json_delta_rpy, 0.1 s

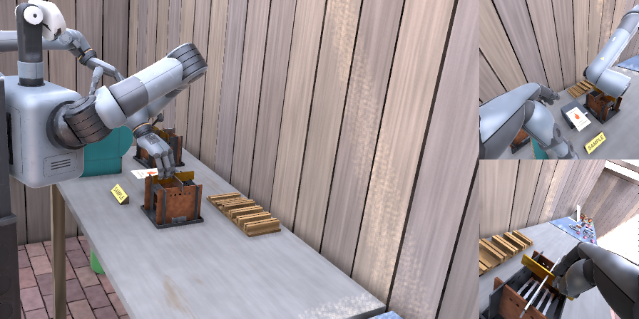R 398 -172 150, 19 -20 -96, -21 -97 16, 0, tips 17 41 123, 24 55 125, 6 53 124, -13 50 121. L 418 164 331, -21 -41 -89, -86 51 -4, 96, tips 17 13 122, 29 -106 123, 6 -107 125, -18 -107 121. Camera -645 -1295 751, 74 59 -33, 65 -75 10

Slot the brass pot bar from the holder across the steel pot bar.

{"right": {"position": {"x": 0.0, "y": 0.0, "z": -1.3}}}
